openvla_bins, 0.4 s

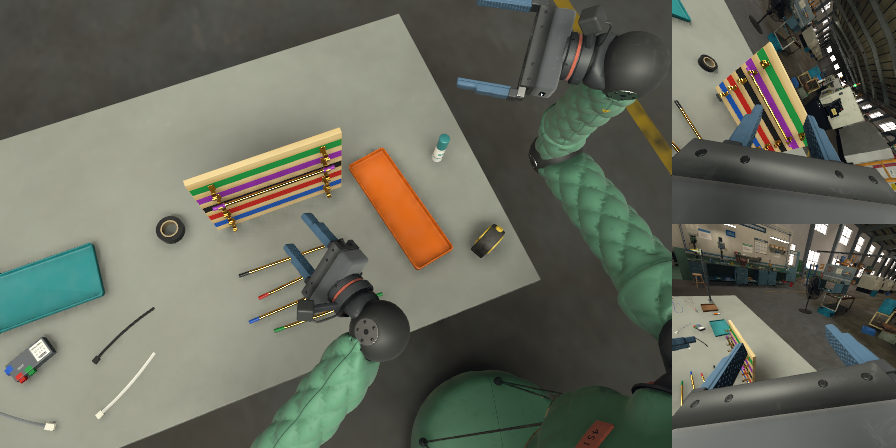R 201 -263 696, -95 -24 21, 23 -97 -7, 110. L -59 19 800, -59 -65 48, 47 -75 -46, 58. Camera 1063, -1 -33 -94

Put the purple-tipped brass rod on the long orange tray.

128 128 129 128 128 127 255 154 95 149 129 141 75 100
